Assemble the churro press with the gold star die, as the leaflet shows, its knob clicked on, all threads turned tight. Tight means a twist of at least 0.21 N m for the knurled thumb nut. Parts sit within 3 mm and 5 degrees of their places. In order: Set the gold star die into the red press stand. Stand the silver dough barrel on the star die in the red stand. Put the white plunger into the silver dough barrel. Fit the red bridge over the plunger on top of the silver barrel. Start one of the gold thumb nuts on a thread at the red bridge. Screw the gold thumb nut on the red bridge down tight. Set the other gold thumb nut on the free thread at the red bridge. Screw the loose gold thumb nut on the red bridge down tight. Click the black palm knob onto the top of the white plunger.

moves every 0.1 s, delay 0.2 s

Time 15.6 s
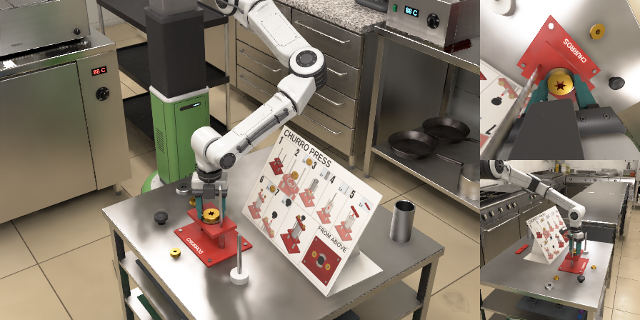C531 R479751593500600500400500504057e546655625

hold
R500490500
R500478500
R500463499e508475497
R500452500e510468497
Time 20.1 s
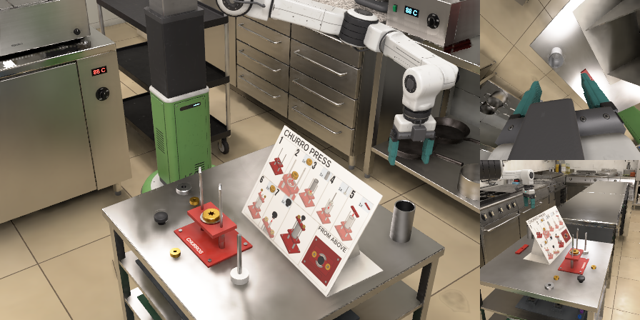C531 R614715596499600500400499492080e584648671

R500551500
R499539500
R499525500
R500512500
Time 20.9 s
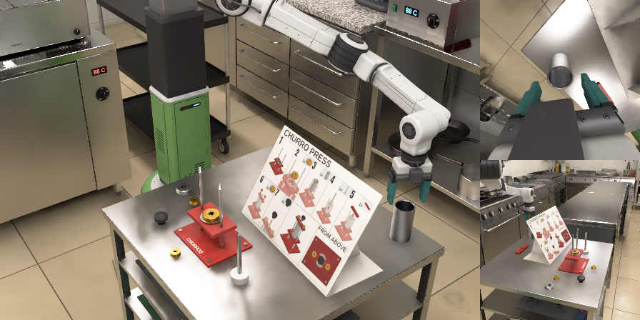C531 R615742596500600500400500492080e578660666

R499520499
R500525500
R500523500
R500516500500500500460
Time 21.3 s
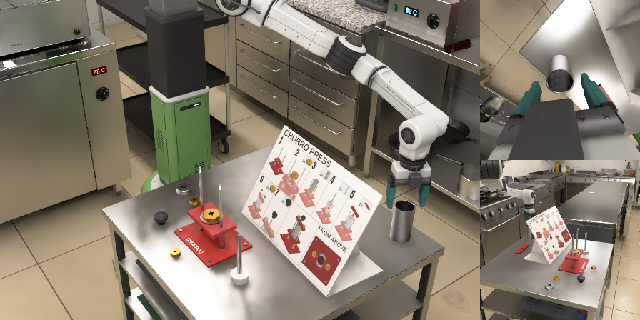C531 R615748595500600500400500492080e575664662

R500508500500500500460
R499504500500500500460
R500501500500500499460
R500499500500500499460
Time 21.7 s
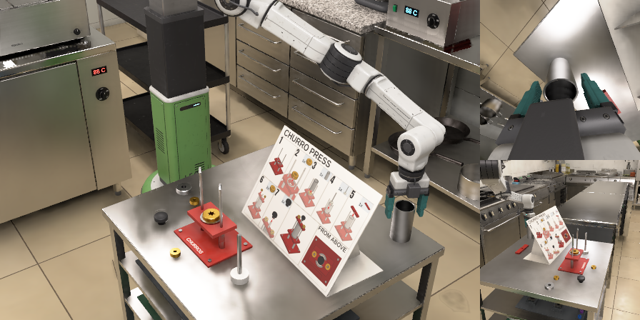C531 R615754595499600500400499492072e572666660

R500499500500500500460
R500499500500500500490
R500499500500500500490
R500499500500500500490
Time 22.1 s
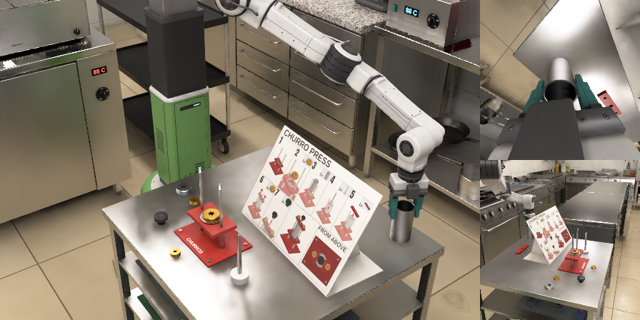C531 R615754595500600500400500492058e572666660

hold
hold
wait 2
R500490500
R500479500e512488511
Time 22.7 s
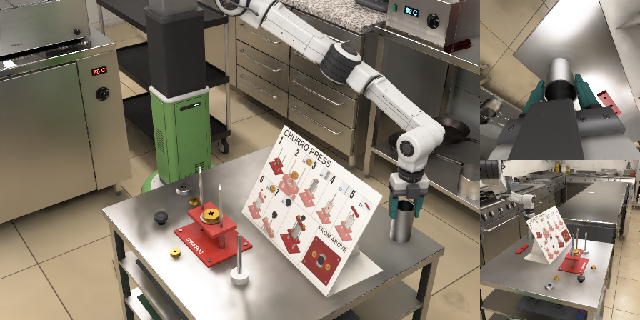C531 R615754595500600500400500492058e572666660

R500462500
R500450501
R500443500
R500442500
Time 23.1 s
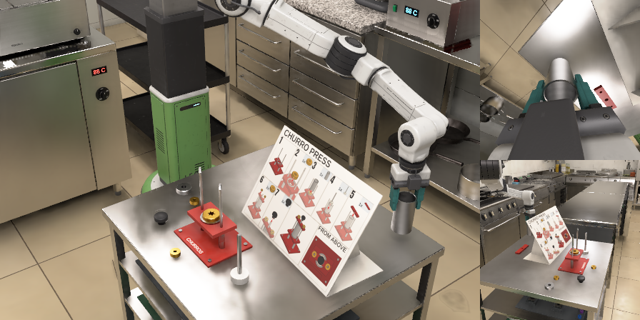C531 R615741595500600500400500492058e579659666

R499442499
R498443500e511472509
R493444500e510471509
R488445500e509472508
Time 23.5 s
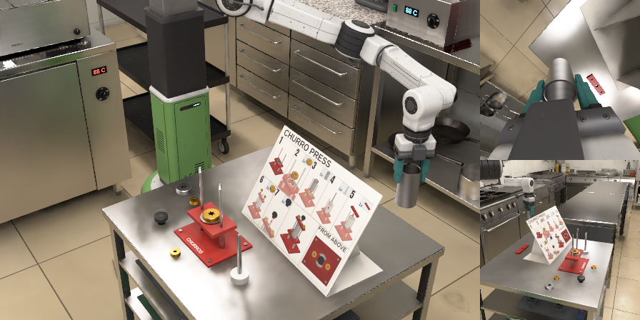C531 R614718595500600500400500492058e584649671

R481448500e507477510
R474451500e506478508
R466457499e504482507
R459464499e503486505
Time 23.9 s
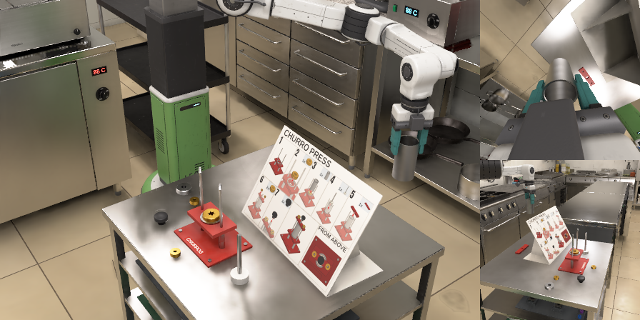C531 R607697595500600500400500491058e587638676

R453473500e502490503
R449480500e501492501
R447486499
R445491499
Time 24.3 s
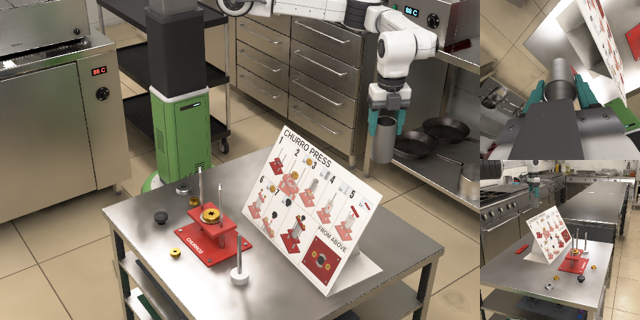C531 R588685595501600500400501492058e588634677

R444495499
R445497500e496504488
R450499500e495501485
R455499500e495500485
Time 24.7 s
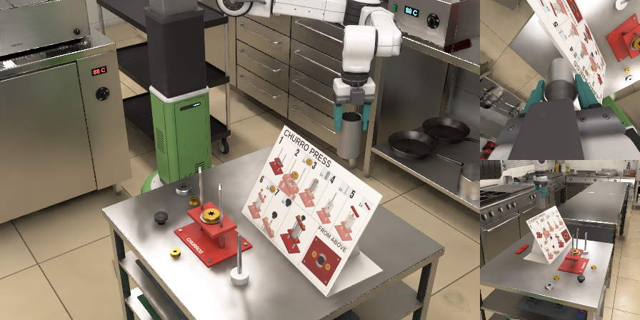C531 R565683594501600500400501491058e587635673

R460499499e494502484
R462498499e494503485
R465498500e494500485
R466498500e494499485
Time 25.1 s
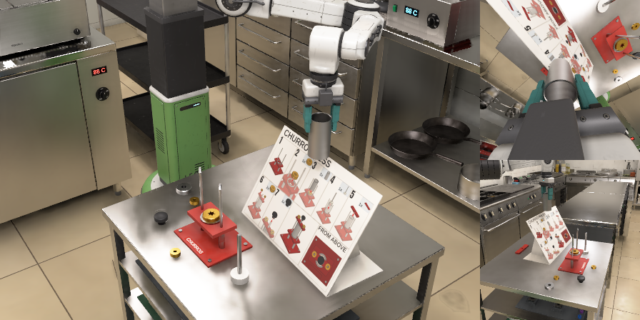C531 R548683594500600500400500491058e585635667

R462499500e492501482
R456498500e488501476
R450499500e486501473
R447498500e482501469
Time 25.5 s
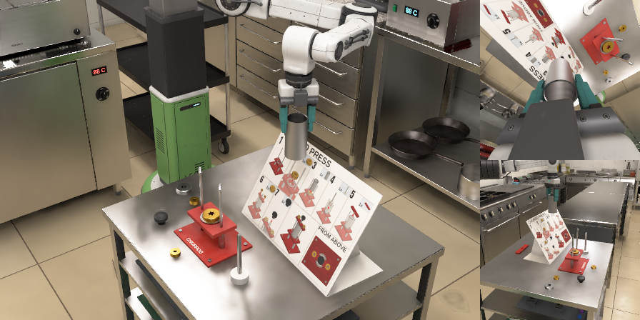C531 R534683594500600500400500491058e582636661

R445498500e478501466
R445499500e475500465
R445500500e472501465
R446501500e470501466
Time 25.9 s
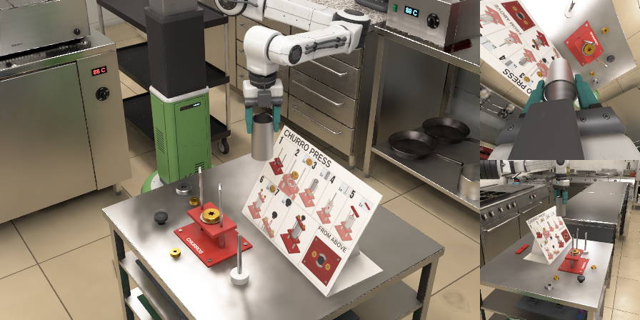C531 R509684593500600500400500491058e572636644

R448505500e468504468
R452513500e469506472
R462526500
R473538500
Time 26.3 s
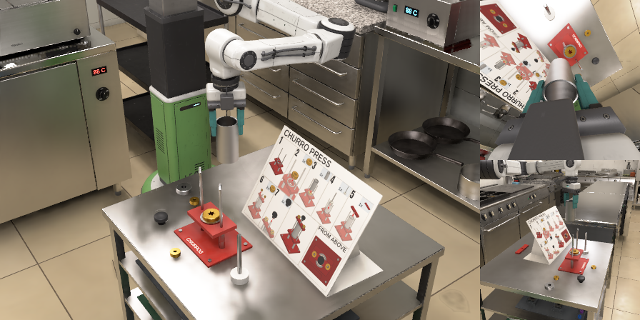C531 R487687593500600500400500492058e559638631

R486547501
R495551501e495528504
R500552500e497526506
R501549500e497526507
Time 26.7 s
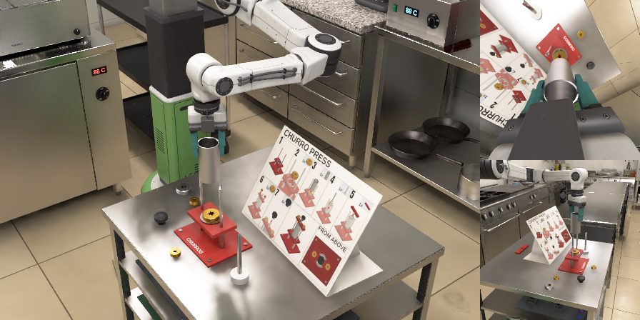C531 R479706593500600500400500492058e553649629

R500538501e497520505
R500524501e498511503
R500511500
hold
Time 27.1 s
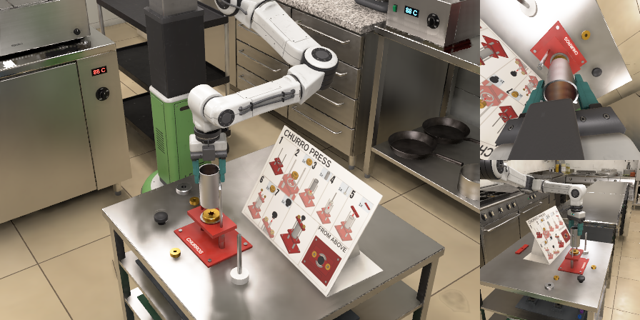C531 R479722593500600500400500492058e552657631

hold
hold
R500505500
R501512500
R501514500
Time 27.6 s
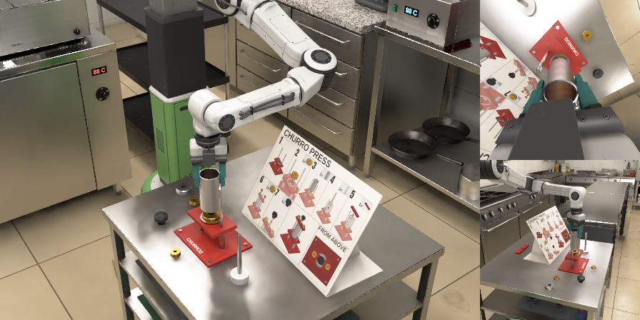C531 R479725593500600500400500492058e552658631

R500512501
R500510501
R500507500
R500504500
